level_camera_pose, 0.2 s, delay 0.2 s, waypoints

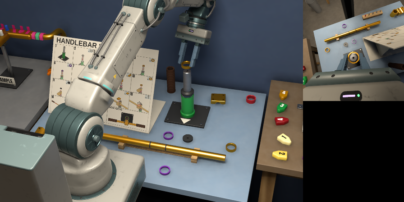R 69 841 1248, -27 85 -45, -85 1 53, 34. Base. Camera 1860, -4 63 78, 100 6 0
R517710562473585455415501553034 B500500500

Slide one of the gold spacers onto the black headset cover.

R517712562473585455415501553000
